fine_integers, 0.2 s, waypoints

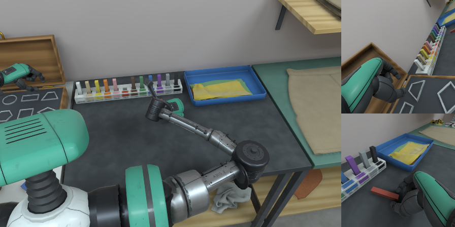R 582 -338 815, 52 15 -84, 28 -96 0, 14, tips 15 27 124, 15 67 125, 7 43 74, -10 41 66, -21 39 60. L 695 143 926, 31 -36 -88, -57 67 -47, 12, tips 15 -28 125, 16 -67 126, 6 -43 74, -10 -40 66, -22 -39 59. Base. Camera -183 -200 1593, 69 -13 -72, -18 -98 1
58240,-33772,81525,-29128,-4136,-8581,1359,1526,2672,12442,1510,6730,12512,654,4333,7410,-954,4052,6552,-2131,3881,5971,69512,14340,92642,-10064,27109,-6786,1235,1529,-2766,12467,1563,-6686,12586,605,-4315,7429,-996,-4030,6568,-2169,-3902,5931,0,0,0

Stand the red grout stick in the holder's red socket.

58267,-33777,81450,-29130,-4131,-8581,1093,1530,2971,12442,1510,6530,12512,645,4324,7410,-954,4052,6553,-2107,3884,5984,69519,14338,92639,-10065,27112,-6783,1201,1542,-2750,12470,1552,-6694,12579,571,-4347,7375,-1002,-4030,6550,-2141,-3869,5905,-1,14,-3
